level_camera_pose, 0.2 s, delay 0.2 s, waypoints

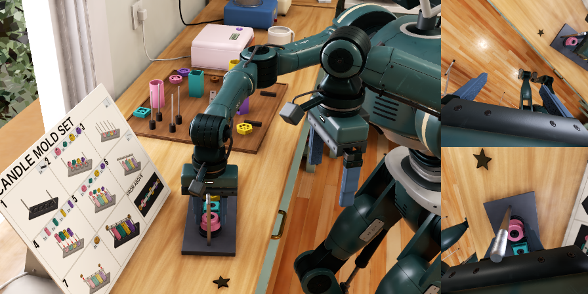R -20 736 941, 0 100 1, -100 0 4, 40. L 175 502 747, 0 100 0, -25 0 97, 110. Base. Camera 786, 0 51 86, 100 0 0
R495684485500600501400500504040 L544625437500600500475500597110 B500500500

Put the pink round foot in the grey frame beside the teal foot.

R495686485500600501400500504029
